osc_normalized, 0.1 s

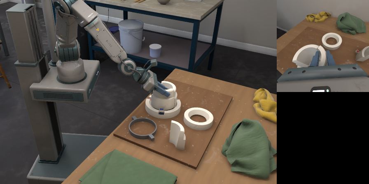R 576 -223 937, 80 9 -60, 11 -99 -1, 24. Base. Camera 533 -1280 1615, -7 84 -54, 100 9 1

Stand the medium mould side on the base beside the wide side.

[0.002, 0.003, -0.016, 0.000, 0.000, 0.000, 1.00, 0.000, 0.000, 0.000]
